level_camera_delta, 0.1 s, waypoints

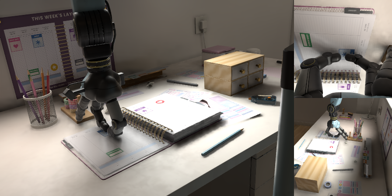R -135 353 694, 0 100 1, -59 0 80, 10, tips 0 -18 158, 30 126 155, 0 16 160, -30 125 157. Base. Camera 361, -3 36 93, 100 9 0

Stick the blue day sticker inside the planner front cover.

R500501500500499500518t500492500i500497502m500509500r500500500 B501500500
